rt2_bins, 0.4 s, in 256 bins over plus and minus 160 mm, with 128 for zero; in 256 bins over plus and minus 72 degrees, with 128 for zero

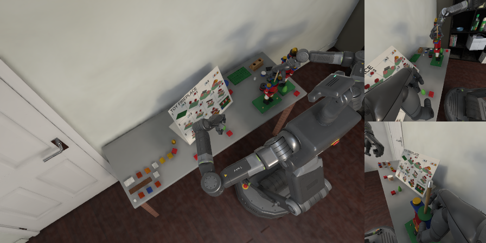R 402 -186 244, -30 42 -86, 80 60 1, 30, tips 15 16 107, 16 79 108, 6 43 70, -10 41 61, -22 40 55. L 322 267 277, -35 -30 -89, -64 77 0, 24, tips 16 -20 106, 16 -74 108, 6 -44 74, -10 -40 66, -22 -39 60. Base. Camera -170 735 1684, 42 -18 -89, -54 -83 -8

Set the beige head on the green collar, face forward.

0 128 128 128 128 128 128 174 129 129 128 128 128 128 128 128 129 128 129 130 128 127 130 128 128 128 128 128 128 84 129 152 141 127 104 140 128 128 128 128 128 128 128 128 128 128 128 128
